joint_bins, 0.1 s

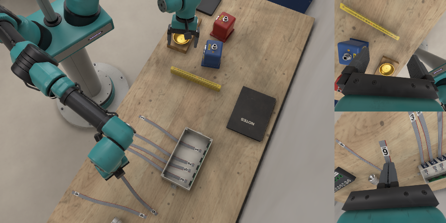R joints -10 64 39 -20 82 -167, 831 -183 126, -1 0 -100, -1 100 0, 1. L joints 1 21 106 -9 41 -42, 591 319 172, 22 -23 -95, -72 -70 1, 94. Camera 1109 -176 1144, -30 24 -92, 63 78 0

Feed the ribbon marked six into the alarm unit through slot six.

125 117 140 128 128 142 0 128 128 128 128 128 128 255
